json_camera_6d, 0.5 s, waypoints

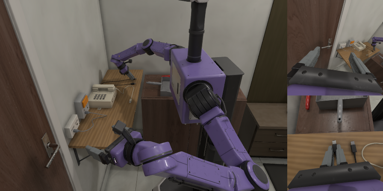R -94 -149 1739, 60 65 47, 8 54 -84, 14. L -120 134 631, -73 -7 68, 63 -47 62, 94. Base. Camera 839, -4 -84 -54
{"right": {"position": [-0.094, -0.149, 1.739], "rotation": [0.798, -0.538, -0.271, 0.078, 0.539, -0.839], "gripper": 0.014}, "left": {"position": [-0.120, 0.134, 0.631], "rotation": [-0.278, -0.878, -0.388, 0.627, -0.472, 0.620], "gripper": 0.094}, "base": [0.000, 0.000, 0.000]}

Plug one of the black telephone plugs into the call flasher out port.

{"right": {"position": [-0.104, -0.169, 1.725], "rotation": [0.797, -0.545, -0.262, 0.087, 0.532, -0.842], "gripper": 0.000}, "left": {"position": [-0.119, 0.134, 0.630], "rotation": [-0.278, -0.878, -0.389, 0.627, -0.472, 0.620], "gripper": 0.094}, "base": [0.001, 0.000, 0.000]}
